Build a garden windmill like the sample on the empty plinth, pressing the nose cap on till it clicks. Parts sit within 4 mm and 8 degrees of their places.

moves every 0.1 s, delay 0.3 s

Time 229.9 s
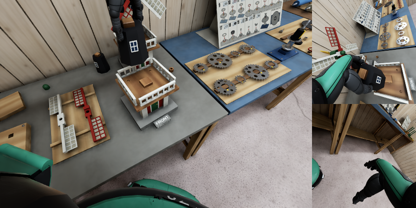C555 R612663214500600500529500596096t515488623i521606624m504606625r487607622l472604602e546574154 L482545344501600501459501409065t515493625i524413626m506413625r490457556l478458550e395529299 E517549

L503530498
L500521499
L500511499
hold
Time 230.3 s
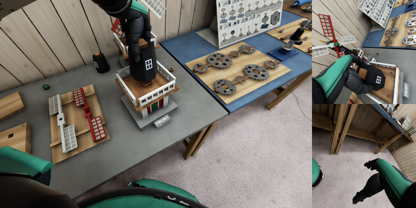C555 R612663214500600500529500596096t515488623i521606624m504606625r487607622l472604602e545574154 L488558339500600501479501402065t515493625i524413626m506413625r490457556l478458550e400532304 E517549

L500499500
hold
hold
hold
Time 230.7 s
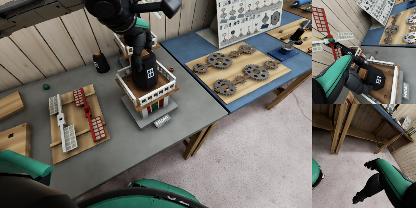C555 R612663214500600500529500596096t515488623i521606624m504606625r487607622l472604602e546574154 L488564339500600501479501402065t515493625i524413626m506413625r490457556l478458550e400535303 E517549

L500500500500499499500
L500501500
L500502500
L500502500
L500503500
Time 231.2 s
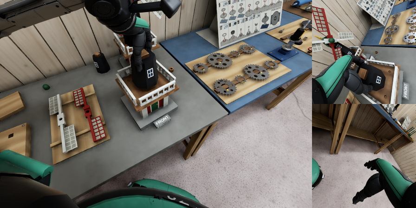C555 R612663214500600500529500596096t515488623i521606624m504606625r487607622l472604602e546574154 L488564339501600501480501402065t515493625i524413626m506413625r490457556l478458550e400535303 E517549

L500503499
L500504499
L500504500
L500503500
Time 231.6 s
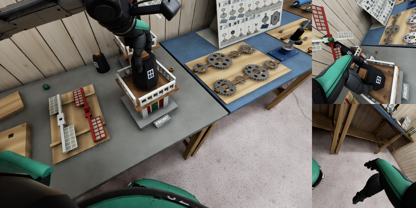C555 R612663214500600500529500596096t515488623i521606624m504606625r487607622l472604602e546574154 L488565339501600501480501402065t515493625i524413626m506413625r490457556l478458550e399535303 E517549

Le498497499
hold
hold
hold
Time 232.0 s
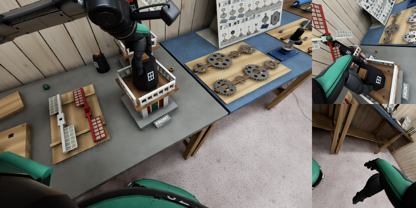C555 R612663214500600500529500596096t515488623i521606624m504606625r487607622l472604602e546574154 L488567339501600501480501402065t515493625i524413626m506413625r490457556l478458550e399536303 E517549

L500502500
L500505500t501477498i499511500m500512499
Lt500492500i500504500m500504500
Lt500501500i500499500m500499500
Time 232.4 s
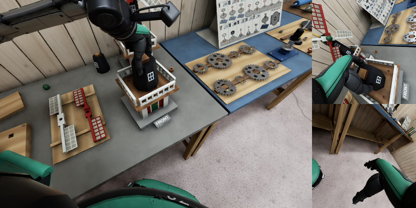C555 R612663214500600500529500596096t515488623i521606624m504606625r487607622l472604602e546574154 L488567339501600501480501402065t515493625i524413626m506413625r490457556l478458550e399535302 E517549

Lt500501500i500499500m500499500
Lt500502500i500498500m500498500
Lt500502500i500498500m500498500
Lt500506500i500495500m500495500r500501501l500501501
Li500495500m500494500r500501502l501503503
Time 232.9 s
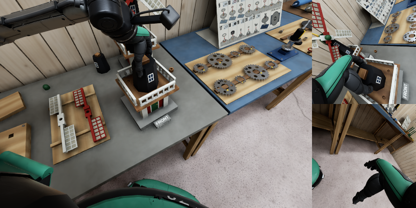C555 R612663214500600500529500596096t515488623i521606624m504606625r487607622l472604602e546574154 L488569339501600501480501402070t515496625i524411626m506410626r490457556l478458550e399536302 E517549

L500500500m500496500r500502506l500501504
Li500498500r500501504l501502504
L500498500t500502500i500498500m500498500r500503504l501501505
L500489500r500501505
L499479500t500498500i500502500m500503500r500500505l500500504
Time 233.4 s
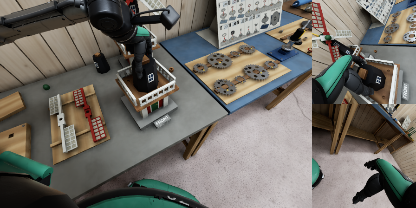C555 R612663214500600500529500596096t515488623i521606624m504606625r487607622l472604602e546574154 L488569339501600501480501402081t515501625i524406626m507405626r490459560l478460554e399536302 E517549

L498475501t500496500i500504500
L495475503m500504500
L485480508500501500500t500500499i500499500m500501500
L474486514t500493500i500503500m500504499r500500499l500500499
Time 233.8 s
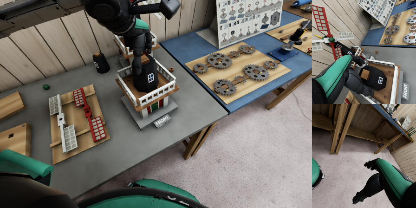C555 R612663214500600500529500596096t515488623i521606624m504606625r487607622l472604602e546574154 L488563339501600501480501402081t515502625i524405626m507405626r490460565l479461559e399534303 E517549

L463493521500502500500t500499500i500501500m500501500r500501500l501500500
L456498526499504500500t500491501i500504500m500504500r500500499l500500499
L453501528500504500500t500502500i500500499m500499500r500500501l500500501
L453504529500504500500
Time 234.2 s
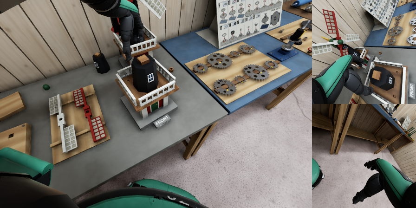C555 R612663214500600500529500596096t515488623i521606624m504606625r487607622l472604602e545574154 L482556342501600501479501402076t515498624i524407626m507408625r490459566l479461560e396532300 E517549

L454507530500504500500i500499500
L455508530500504500500
L455511531501504500500l500500499
L456512532501504500500
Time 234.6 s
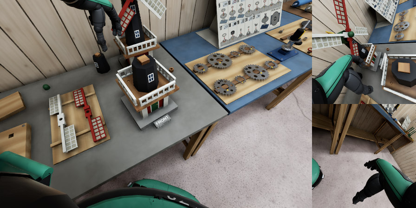C555 R612663214500600500529500596096t515488623i521606624m504606625r487607622l472604602e546574154 L461557356501600500473501404073t515497625i524409625m507409625r490460566l478461560e386532288 E517549

L458515533500504500500
L460516534500504500500
L463519535501505501500
L465522536501505501500
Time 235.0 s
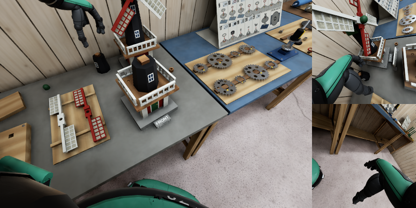C555 R612663214500600500529500596096t515488623i521606624m504606625r487607622l472604602e546574154 L442561369501600501467501406074t515498625i524409625m507409625r490460566l478461559e382532281 E517549

L470527537501504500500e509504515
L476531537501504500500
L486533534501504501500
L496537529500503501500
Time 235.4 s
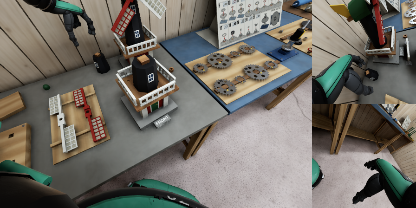C555 R612663214500600500529500596096t515488623i521606624m504606625r487607622l472604602e546574154 L426570384501600501461501408074t515498625i524409625m507409625r490460566l478461559e384534284 E517549

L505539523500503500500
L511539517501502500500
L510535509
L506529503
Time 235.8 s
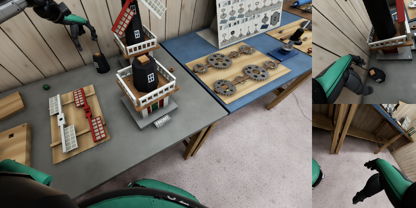C555 R612663214500600500529500596096t515488623i521606624m504606625r487607622l472604602e546574154 L420585398501600500456501410074t515498625i524409625m507409625r490460566l478461559e390538293 E517549

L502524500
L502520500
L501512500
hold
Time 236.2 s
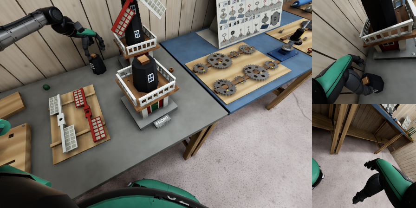C555 R612663214500600500529500596096t515488623i521606624m504606625r487607622l472604602e546574154 L423599401500600501455501411074t515498625i524409625m507409625r490460566l478461559e395543298 E517549

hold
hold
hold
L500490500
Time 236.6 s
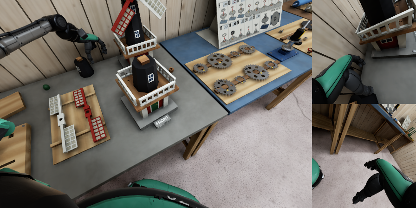C555 R612663214500600500529500596096t515488623i521606624m504606625r487607622l472604602e546574154 L423603401500600501455501411074t515498624i524409625m507409625r490460566l478461559e396545298 E517549

L500480500
L497475499
L494477497500501500500
L485483494500502500500
L475489491500503500500
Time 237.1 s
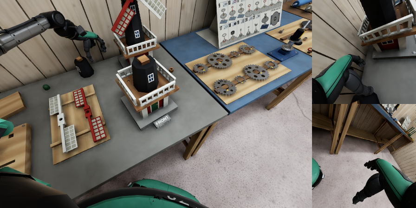C555 R612663214500600500529500596096t515488623i521606624m504606625r487607622l472604602e546574154 L423599401500600501455501411074t515498624i524409625m507409625r490460566l478461559e395544298 E517549

L465495488500504500500
L461501486499504500500
L467507488499503500500
L478511492500502500500
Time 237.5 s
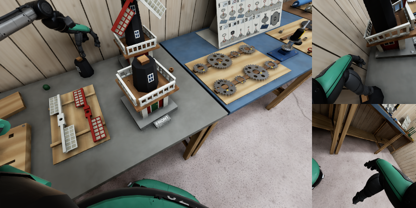C555 R612663214500600500529500596096t515488623i521606624m504606625r487607622l472604602e545574154 L417592399500600502453502412074t515498624i524409625m507409625r490460566l478461559e392541295 E517549

L489516496
L497519499e500501500
L500520500
L499516500
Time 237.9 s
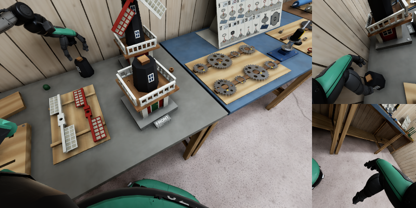C555 R612663214500600500529500596096t515488623i521606624m504606625r487607622l472604602e546574154 L404594394500600502449501414074t515498624i524409625m507409625r490460566l478461559e389541291 E517549

L500510500
hold
hold
hold
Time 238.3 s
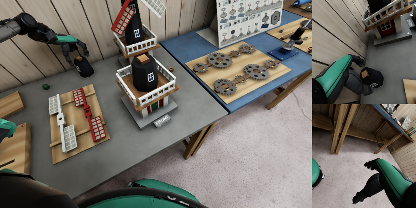C555 R612662214500600500529500596096t515488623i521606624m504606625r487607622l472604602e545574154 L403601394500600501449501414074t515498624i524409625m507409625r490460566l478461559e389541291 E517549

L500504500t500499500
L500507499500499500500t500494500i500503500m500503500r500500499
L500506499t500498500i500502500m500502500
Lt500495500i500505500m500505500
Lt500496500i500505500m500505500
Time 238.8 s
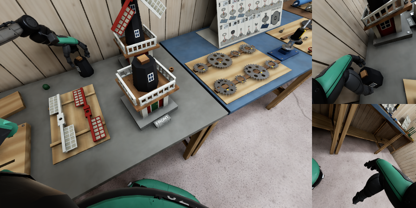C555 R612663214500600500529500596096t515488623i521606624m504606625r487607622l472604602e545574154 L403603394500600502449501414074t515498624i524409625m507409625r490460566l478461559e389542291 E517549

Li500505500m500505500
Lt499496500i500505500m500505500
Lt499496500i500505500m500505500
Lt500496500i500505500m500505500
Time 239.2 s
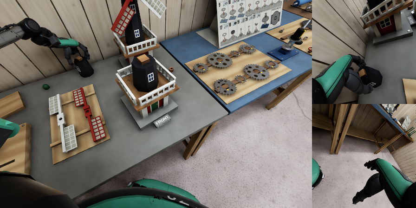C555 R612663214500600500529500596096t515488623i521606624m504606625r487607622l472604602e546574154 L403604394500600502450501414064t516493624i524414625m506414625r490460566l478461559e389542291 E517549

Lt500496500i500505500m500505500
Li500502500m500501500
Lt501486499i499506500m500505499r500500498l501500499
Lt502476496i499510498m500509497r500500497l501499497
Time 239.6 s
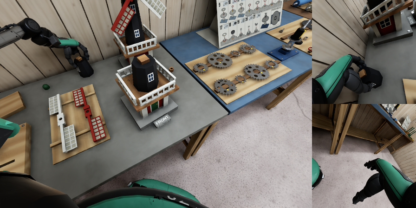C555 R612663214500600500529500596096t515488623i521606624m504606625r487607622l472604602e545574154 L403604394500600502450501414054t515489625i524420626m506420625r490460566l478461559e389542291 E517549

L500498500t502474495i499512498m499512497
L500491501t502473495i499515498m499514497r500500497l501500497
L500482501i499515498r500500497l500500498
L500471500l500500498
L500464499t501473494r500500497l500500498
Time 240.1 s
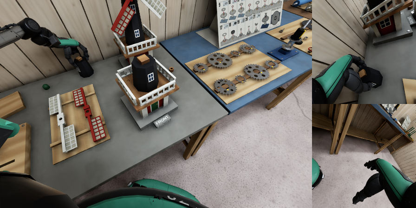C555 R612662214500600500529500596096t515488623i521606624m504606625r487607622l472604602e546574154 L403604393500600501450501414051t515486624i524420625m506420625r490460563l479460556e389542291 E517549

L500466500
L500476500r500499497l500499498
L500487500
hold
